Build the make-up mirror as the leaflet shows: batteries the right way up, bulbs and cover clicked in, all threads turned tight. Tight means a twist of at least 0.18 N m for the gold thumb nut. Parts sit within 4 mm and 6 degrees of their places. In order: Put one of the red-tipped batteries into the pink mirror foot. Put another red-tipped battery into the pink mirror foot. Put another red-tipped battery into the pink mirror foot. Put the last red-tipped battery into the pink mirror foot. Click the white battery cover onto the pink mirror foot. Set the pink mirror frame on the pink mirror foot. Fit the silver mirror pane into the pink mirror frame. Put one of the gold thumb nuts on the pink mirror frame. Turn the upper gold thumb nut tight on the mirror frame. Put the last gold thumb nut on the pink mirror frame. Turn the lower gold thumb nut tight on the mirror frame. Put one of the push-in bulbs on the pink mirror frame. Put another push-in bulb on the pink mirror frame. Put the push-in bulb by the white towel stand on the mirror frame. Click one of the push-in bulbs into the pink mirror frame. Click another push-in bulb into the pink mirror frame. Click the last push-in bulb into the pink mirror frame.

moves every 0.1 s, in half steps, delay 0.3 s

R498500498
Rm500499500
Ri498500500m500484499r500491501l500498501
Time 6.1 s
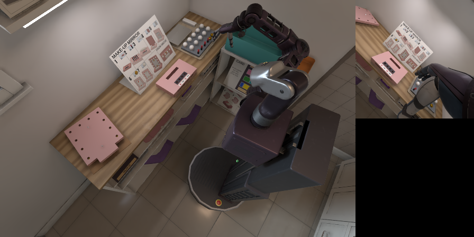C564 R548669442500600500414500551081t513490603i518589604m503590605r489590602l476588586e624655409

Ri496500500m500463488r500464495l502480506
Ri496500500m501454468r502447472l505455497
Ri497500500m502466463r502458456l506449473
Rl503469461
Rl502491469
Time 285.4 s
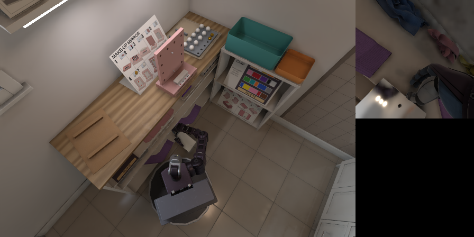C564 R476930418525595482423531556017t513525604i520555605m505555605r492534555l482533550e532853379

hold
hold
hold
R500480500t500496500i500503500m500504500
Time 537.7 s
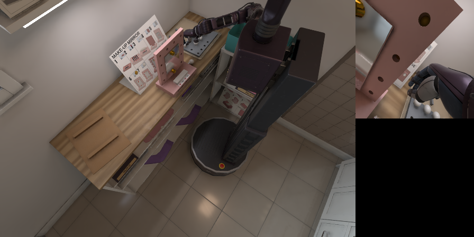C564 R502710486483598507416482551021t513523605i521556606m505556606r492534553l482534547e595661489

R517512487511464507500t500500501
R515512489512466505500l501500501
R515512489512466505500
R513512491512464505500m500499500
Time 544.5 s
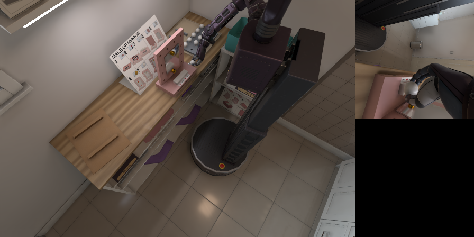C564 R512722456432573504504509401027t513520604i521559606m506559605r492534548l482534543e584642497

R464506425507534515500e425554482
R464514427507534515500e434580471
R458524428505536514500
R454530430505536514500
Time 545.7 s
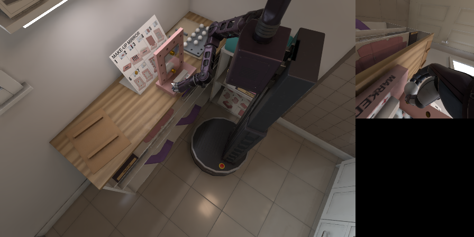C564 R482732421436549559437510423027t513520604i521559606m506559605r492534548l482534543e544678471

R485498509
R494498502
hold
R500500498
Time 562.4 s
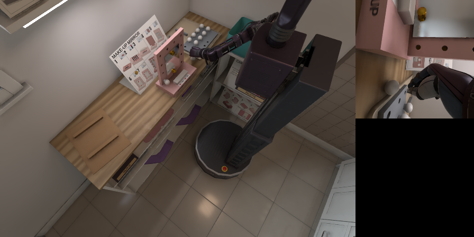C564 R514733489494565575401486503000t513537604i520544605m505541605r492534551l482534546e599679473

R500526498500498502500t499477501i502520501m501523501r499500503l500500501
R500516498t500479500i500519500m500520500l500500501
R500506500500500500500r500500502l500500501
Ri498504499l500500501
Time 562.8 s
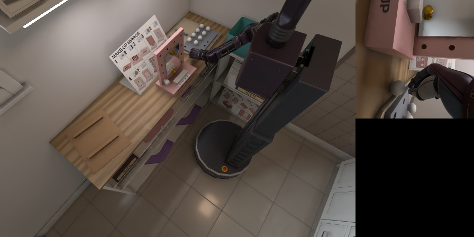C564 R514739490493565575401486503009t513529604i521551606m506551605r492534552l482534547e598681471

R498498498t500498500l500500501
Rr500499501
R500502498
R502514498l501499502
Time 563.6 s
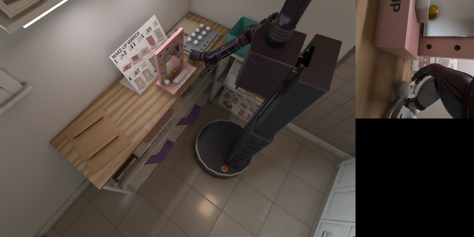C564 R514742490493565575401486503041t513512604i520566605m506566605r492533556l482533549e597683470

Rt500504500i500495500m500495500
Rt500499500i500501500m500498500
Rt501508499i500497499m500497499r500500499l500500499
Rt501516496i499493498m499494497r500500498l500500498
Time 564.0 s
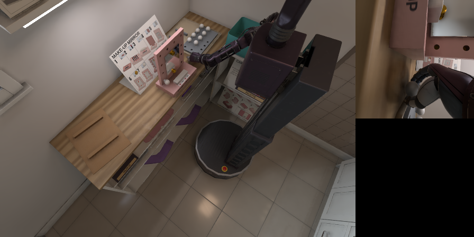C564 R514746490493565575401486503030t513517605i520560605m506560605r492533556l482533550e597684468

Rt501519495i499491498m499493497r500500497
R500496496m500493497l500500498
R499480492502498500500t501518495i499490498m500491497r500500497l501500498
R497464482502496502500
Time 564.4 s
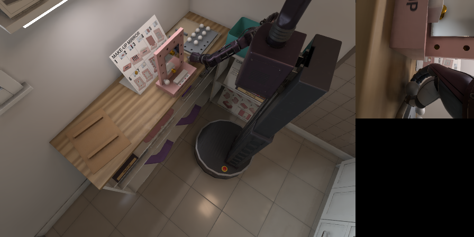C564 R514746490493565575401486503028t513519604i520559605m505559605r492533554l482533548e597684468

R494456455503492506500r500500498l500500498
R492458431503486510500t502519495m500490497r500500498l500500498e512498501
R491458413505482512500t502520494i499489497r500500498e510504497
R490456407505480512500r500501498l500500498e509508491
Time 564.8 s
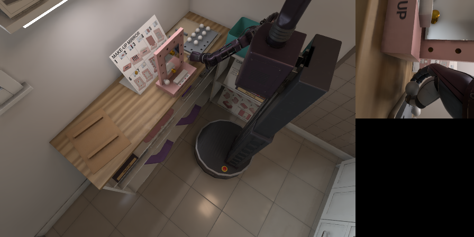C564 R514740485489564576401484499027t512519604i520559605m505559605r492533551l483533546e599683469

R488456405505480514500e505514484
R486458407505482514500e499516482
R482460406507480515500e494520479
R475462408507478515500r500501499l500501499e488522477
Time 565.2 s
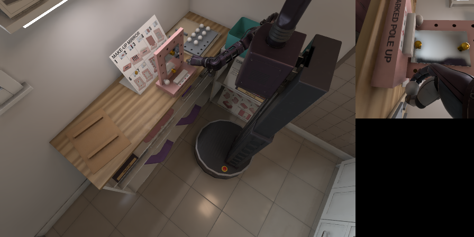C564 R511730466473560575404475485027t512519604i521559605m506559605r492534549l482533544e600685468

R469468409507478515500e480524474
R461472409505478516500e470526471
R451478412507476517500
R445484415507474517500r499501499l500501500
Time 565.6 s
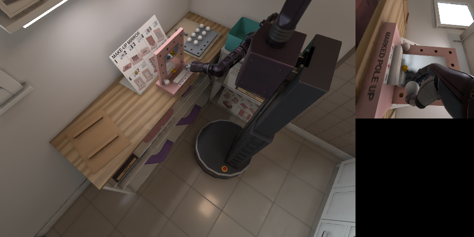C564 R506722446455553572411466470027t512519604i521559605m506559605r492535548l482534543e598689462

R443486417507474517500
R440486423505476516500
R436490451503482512500e445506481
R433492480503486508500
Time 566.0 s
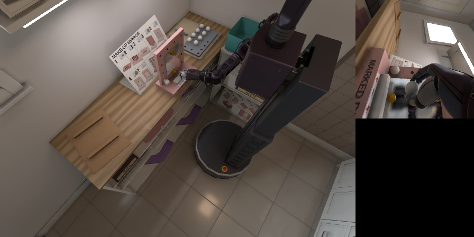C564 R494718428437543565423458453027t512519604i521559605m506559605r491536547l482535543e589695455

R441496509502492504500
R452498524
R466500521
R479500514
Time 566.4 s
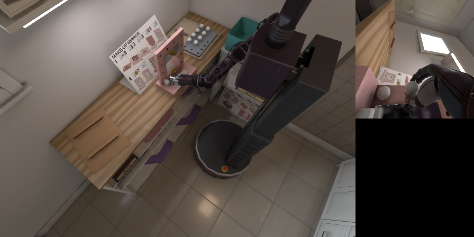C564 R481716423428537559431454445027t512519604i521559605m506559605r491536547l481535543e578695453

R489498507
R496498502
hold
Rt503520494i498489497r500501500
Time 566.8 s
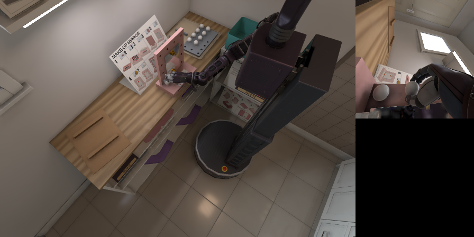C564 R475716426428537559431453445027t512519604i521559605m506559605r491536547l481535543e575694453

R498500500
R492500505502498502500
R485498511
R481498512
R483498511
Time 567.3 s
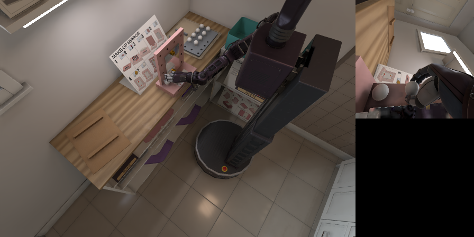C564 R475716427428537559431453445027t513519604i520559605m506558605r491536547l482535543e575694454

hold
hold
R500500498
hold
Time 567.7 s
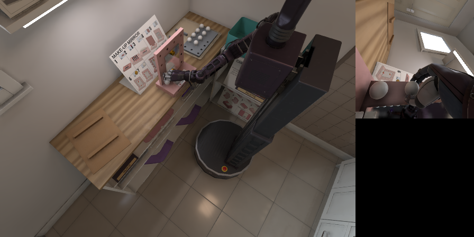C564 R471716430427536558432453444027t513519604i520559605m506558605r491536547l482535543e573693454

R498500498t501514496i499492498m500493498
R496500500t500504500i500498500m500498500
R494498502t500499500i500501500m500501500
Rt500497500i500504500m500503500
R498500500t500496500i500505500m500506500
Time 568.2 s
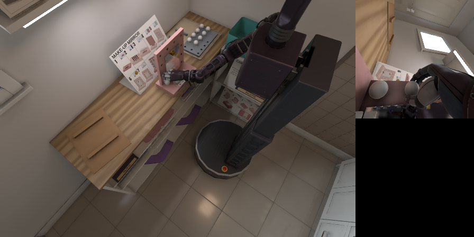C564 R471716430427536558432453444028t513518604i520559605m506559605r491536547l482535543e573693454

Rt500492500i500509500m500509500r500500503l500500502
Rt500494500i500506500r500498505l500498504
Rr500498506l501497504
Ri499501500l501499504
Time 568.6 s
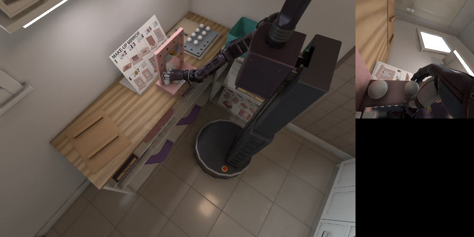C564 R471716430427536558432453444039t513513605i521565605m506565605r491536548l481535543e573693454

R504498494
R520490482r500500502l500500502e508498505
R536484473
R548482478494504502500
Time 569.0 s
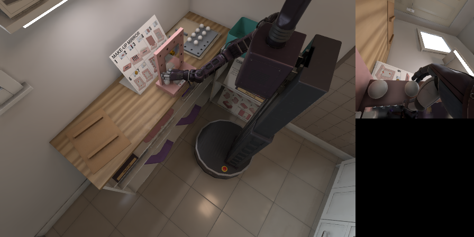C564 R471715430427536558432453444047t513510604i520569605m506569605r491534554l482533548e573693454

R553486492486510503500l500500501
R549496520478516502500
R541504541472520504500
R538508553470522504500
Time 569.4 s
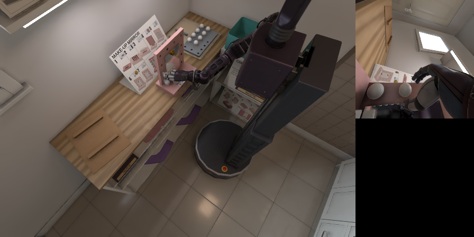C564 R480712427429539559430450449047t513510604i520569605m506569605r491534555l482533550e579694455

R538508553468524503500e537496511
R536508553468524503500
R536508553470522504500
R538508555470524504500
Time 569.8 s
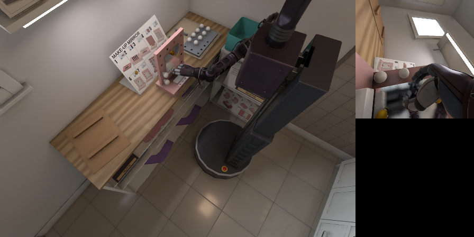C564 R490714437437551559425439473047t513510604i520569605m506569605r491534555l482533550e589694457

R536508555470524504500
R535508557468524503500
R533508557470522504500e531482519
R531508559470522504500e526480520
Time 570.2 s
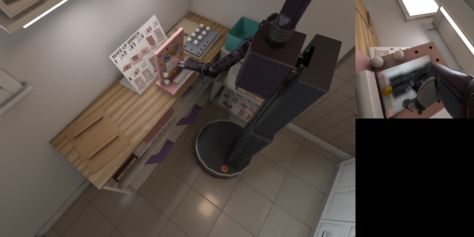C564 R498716449446563556425434501047t513510604i520569605m506569605r491534555l482533550e597692459

R529508561470524504500e524480520
R529508561468524503500
R529508561468522503500
R527508562470522504500
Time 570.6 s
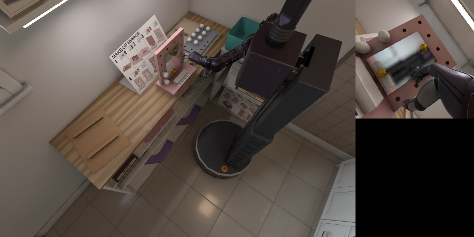C564 R505718462452574548429435529047t513510604i520569605m506569605r491534555l482533550e603688463

R525510564470522502500
R525510564468522501500
R527508566468524503500
R527508566470524504500e514468525
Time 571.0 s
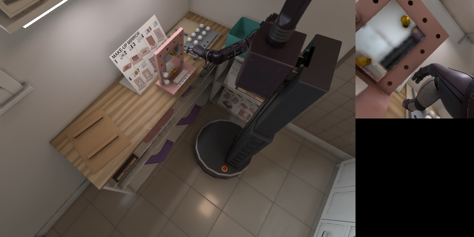C564 R511721475457583537437444554047t513510604i520569605m506569605r491534555l482533550e608683467

R525508564470522502500
R525508566470522504500
R522508568468524503500
R520508570468524503500
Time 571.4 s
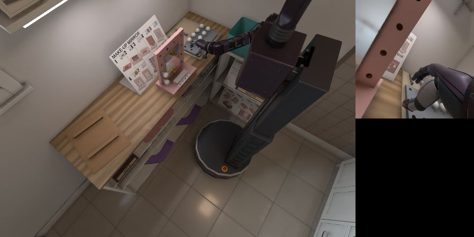C564 R517723489460589523450458575047t513510604i520569605m506569605r491534555l482533550e611677472

R514508573470522502500
R507510581470522502500
R501512584470522504500
R497518584470522504500
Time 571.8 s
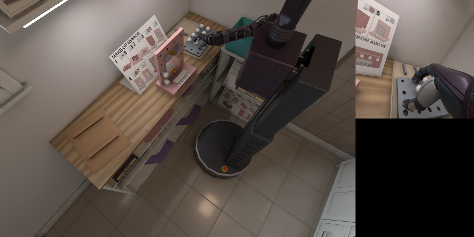C564 R521725504461592508465477591047t513510604i520569605m506569605r491534555l482533550e612671476

R494526574474518502500
R496534546484512501500e463504505
R499536518494506502500e476510498
R500522502
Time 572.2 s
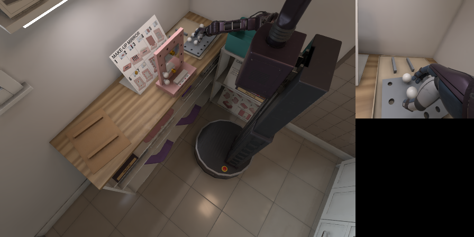C564 R521729521459591494479497598047t513510604i520569605m506569605r491534555l482533550e605670479

hold
hold
R500500498
R500504498
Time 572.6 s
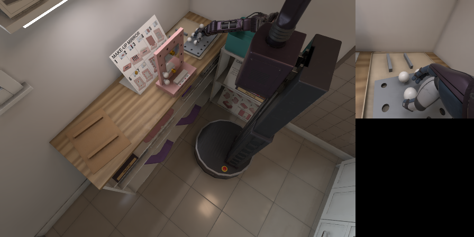C564 R521734524458590492482500598047t513510604i520569605m506569605r491534555l482533550e602671479

R500514496500500498500
R502524496t500505500i500495500m500495500
R502526496
R500522496t499505500i500495500m500495500
R500512498t499504500i500495500m500495500
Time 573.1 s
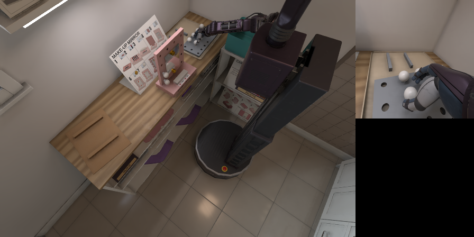C564 R521737524459591492482500598047t513510604i520569605m506569605r491534555l482533550e601673478

Rt500504500i500495500m500495500
Rt500504500i500495500m500495500
Rt500504500i500495500m500495500
Rt500499500i501500500m500498500
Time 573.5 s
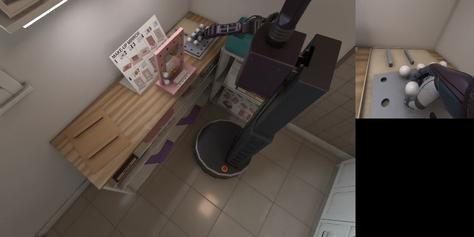C564 R521741524459591492482500598034t512516604i520562605m506562605r491534555l482533550e600674477

Rt501508499i500496499m499497499l501500499
R498496498t501517496i499493498m499494497r500500498l501500498
R498484498t502522494i498490497m499491496
R500472498r500500498l501500498
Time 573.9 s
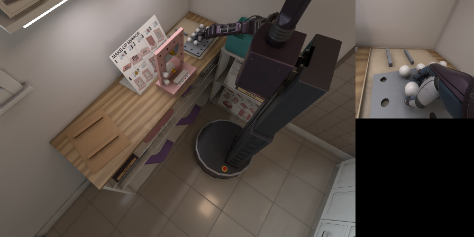C564 R521741524459591492482500598031t512516605i520559606m506559606r491534555l482533550e600674477

R500470498t502521494i499489497m500490497r500500498l501500498
R500476498r500500498
R500486498r500500498l500500498
hold
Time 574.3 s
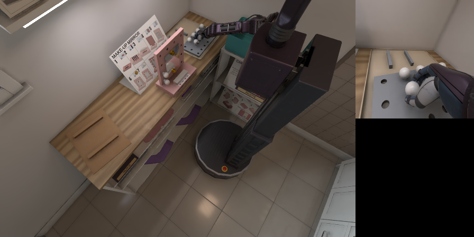C564 R521737524459591493482500598027t513519604i519559605m505558605r492534553l483533548e601672478

R500498498r500500498l500500498
hold
R500492498
R498472496r500501498l500501499
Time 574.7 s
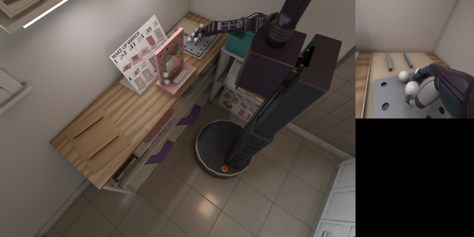C564 R521735523459591492482500598027t513519604i520558605m505558605r492534550l482533545e602671478

R497454488504498500500
R493446463514492503500
R491450437524486506500
R488462421527482508500
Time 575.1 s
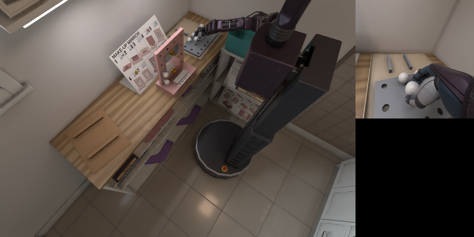C564 R521729523459591493482499598027t513519604i520558605m505558605r492535548l482534544e604669479

R487476415529480510500i498488497r500501499l500501499e530514482
R487482415531480511500e524520478
R487484415531478511500e520526474
R487484415531478511500e518530471
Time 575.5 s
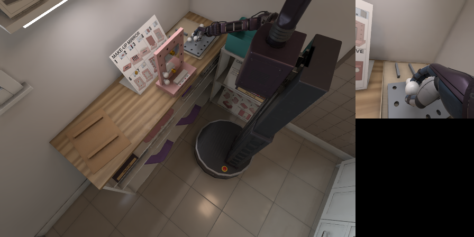C564 R518720506453588507469476592027t513519604i520558605m505558605r492535548l482535543e611670477

R487484415531480511500e515534469
R487484413531480511500e511534467
R487484413531480511500e509532467
R485484416531480511500
